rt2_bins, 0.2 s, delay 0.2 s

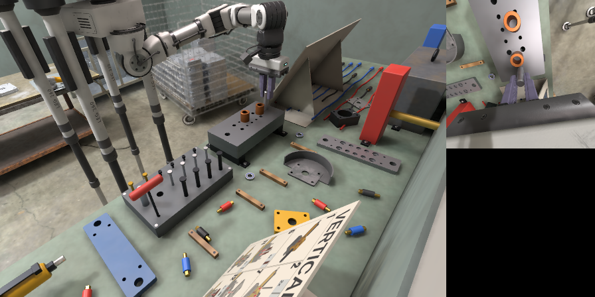R 715 78 980, 0 1 -100, -97 25 0, 15. Base. Camera 964 -620 1343, -41 67 -62, 87 48 -5

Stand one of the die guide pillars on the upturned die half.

0 128 128 128 128 127 128 232 128 128 128
